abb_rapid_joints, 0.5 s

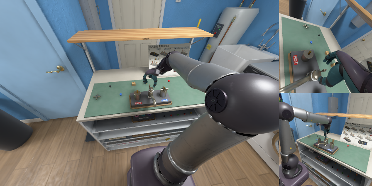R joints 49 9 41 98 28 55 -64, 507 6 159, 0 0 -100, 74 68 0, 52, tips 15 13 124, 24 80 126, 6 80 125, -10 40 66, -21 40 59. Torso joints 552. Base. Head -7 46. Camera 21 143 579, 69 -9 -72, -13 -99 0
MoveAbsJ [49.2,9.1,41.3,97.6,27.6,54.8,-64.1], vmax, fine, tool0;
g_MoveTo 52.0;
Set_thumb [15.1,13.4,124.4];
Set_index [23.7,80.4,125.5];
Set_middle [6.0,80.4,125.4];
Set_ring [-9.9,39.8,65.9];
Set_little [-21.2,39.6,59.1];
Set_torso [552.4];
Set_base [0.0,0.0,0.0];
Set_head [-7.5,45.8];

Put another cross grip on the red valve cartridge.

MoveAbsJ [27.9,13.2,43.4,95.7,12.9,42.8,-37.5], vmax, fine, tool0;
g_MoveTo 51.6;
Set_thumb [15.1,13.7,124.4];
Set_index [23.7,80.2,125.5];
Set_middle [6.0,80.3,125.5];
Set_ring [-10.0,39.7,65.9];
Set_little [-21.7,39.6,58.4];
Set_base [0.0,-0.1,0.0];
